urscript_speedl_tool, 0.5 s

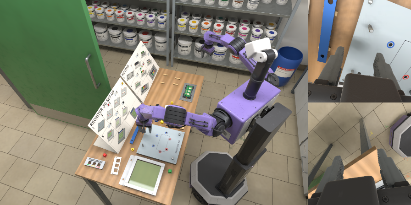R 377 1188 1410, 0 100 0, 70 0 -72, 62. L -108 1233 763, 0 100 1, 98 0 -18, 55. Base. Camera 1321, -3 78 63, 100 4 0

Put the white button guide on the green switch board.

speedl(in_tool([0.000, 0.000, 0.000, 0.00, 0.00, 0.00]), a=5) # right
rq_move(87) # right
speedl(in_tool([-0.235, -0.136, 0.000, 0.00, 0.01, -0.07]), a=5) # left
rq_move(106) # left
set_base([0.000, 0.000, 0.000])
